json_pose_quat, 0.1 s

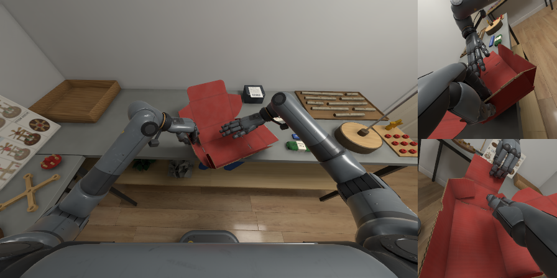R 539 -159 855, -10 14 -99, 4 99 13, 28, tips 59 103 74, 33 142 97, 6 153 102, -22 144 97. L 479 72 911, 6 -15 -99, -37 92 -16, 0, tips 17 -36 123, 24 -51 124, 6 -51 124, -13 -50 121. Base. Head 0 52. Camera 126 0 1369, 62 0 -78, 0 -100 0
{"right": {"position": [0.539, -0.159, 0.855], "rotation": [0.050, -0.018, -0.996, -0.067], "gripper": 0.028, "thumb": [0.059, 0.103, 0.074], "index": [0.033, 0.142, 0.097], "middle": [0.006, 0.153, 0.102], "ring": [-0.022, 0.144, 0.097]}, "left": {"position": [0.479, 0.072, 0.911], "rotation": [0.014, -0.188, 0.979, -0.079], "gripper": 0.000, "thumb": [0.017, -0.036, 0.123], "index": [0.024, -0.051, 0.124], "middle": [0.006, -0.051, 0.124], "ring": [-0.013, -0.050, 0.121]}, "base": [0.000, 0.000, 0.000], "head": [0.000, 0.899]}

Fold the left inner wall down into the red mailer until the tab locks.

{"right": {"position": [0.541, -0.153, 0.855], "rotation": [0.080, -0.032, -0.992, -0.089], "thumb": [0.058, 0.103, 0.074], "middle": [0.006, 0.152, 0.101]}, "left": {"position": [0.488, 0.091, 0.911], "rotation": [0.011, -0.149, 0.986, -0.080], "thumb": [0.019, -0.052, 0.118], "index": [0.023, -0.042, 0.121], "middle": [0.006, -0.048, 0.123], "ring": [-0.013, -0.047, 0.120]}, "head": [-0.001, 0.897]}
